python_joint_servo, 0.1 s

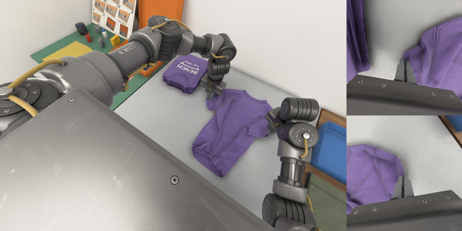R joints 28 -3 -20 92 -6 -111 -124, 576 -133 57, 19 -9 -98, -51 -86 -2, 3. L joints 79 15 -102 59 -69 -4 -45, 620 183 15, 5 -1 -100, 0 -100 1, 3. Torso joints 769. Base. Camera 104 40 649, 42 31 -86, 59 -81 0
right.servo_j([0.496, -0.060, -0.341, 1.601, -0.102, -1.938, -2.173])
right.gripper.move(0.003)
left.servo_j([1.371, 0.254, -1.780, 1.034, -1.212, -0.068, -0.779])
left.gripper.move(0.003)
torso.move(0.769)
base.move(0.000, 0.000, 0.000)

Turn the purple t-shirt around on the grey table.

right.servo_j([0.514, -0.056, -0.382, 1.651, -0.131, -1.929, -2.171])
right.gripper.move(0.002)
left.servo_j([1.369, 0.252, -1.783, 1.029, -1.210, -0.068, -0.783])
left.gripper.move(0.001)
